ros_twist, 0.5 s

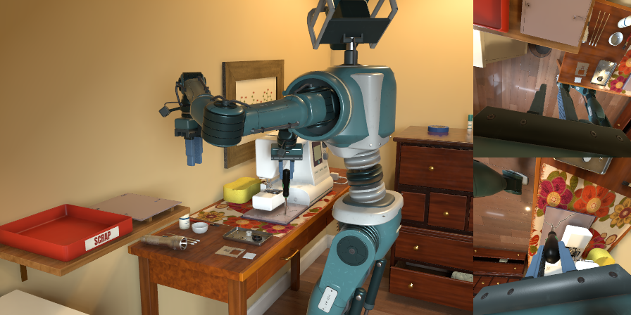R 307 -173 947, 12 -24 -96, 90 43 0, 25. L 357 329 1098, 0 0 -100, -1 -100 0, 23. Base. Camera -393 1389 1382, 49 -85 -21, -87 -50 -2

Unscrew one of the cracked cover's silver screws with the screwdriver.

right_twist: {linear: {x: 0.001, y: 0.000, z: 0.000}, angular: {x: -0.19, y: 0.39, z: 1.58}}
right_gripper: {position: 0.000}
left_twist: {linear: {x: 0.000, y: 0.000, z: 0.000}, angular: {x: 0.00, y: 0.00, z: 0.00}}
left_gripper: {position: 0.023}
cmd_vel: {linear: {x: 0.000, y: 0.000}, angular: {z: 0.000}}
